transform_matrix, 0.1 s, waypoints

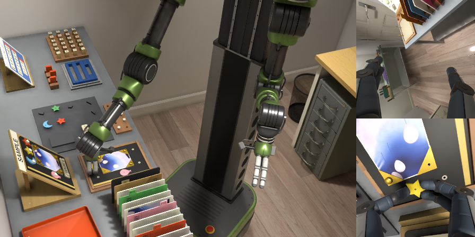R 561 -235 6, -7 -5 -100, 73 67 -8, 20, tips 0 -19 129, 12 18 130, -12 18 130. L 404 374 240, 69 32 -65, -59 -28 -76, 126, tips 0 75 145, 12 -74 147, -12 -74 147. Base. Camera 1414 688 1434, -62 -40 -68, -60 80 8
right matrix: -0.675 0.735 -0.068 0.561 0.738 0.673 -0.051 -0.235 0.008 -0.085 -0.996 0.006; gripper: 0.020; thumb: 0.000 -0.019 0.129; index: 0.012 0.018 0.130; middle: -0.012 0.018 0.130
left matrix: 0.421 -0.589 0.690 0.404 -0.907 -0.276 0.318 0.374 0.003 -0.759 -0.651 0.240; gripper: 0.126; thumb: 0.000 0.075 0.145; index: 0.012 -0.074 0.147; middle: -0.012 -0.074 0.147
base: 0.000 0.000 0.000

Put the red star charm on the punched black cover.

right matrix: -0.675 0.735 -0.068 0.561 0.738 0.673 -0.051 -0.235 0.008 -0.085 -0.996 0.012; gripper: 0.023; thumb: 0.000 -0.021 0.129; index: 0.012 0.020 0.130; middle: -0.012 0.020 0.130
left matrix: 0.420 -0.597 0.684 0.405 -0.908 -0.274 0.318 0.374 -0.003 -0.754 -0.656 0.240
base: -0.001 0.000 0.000
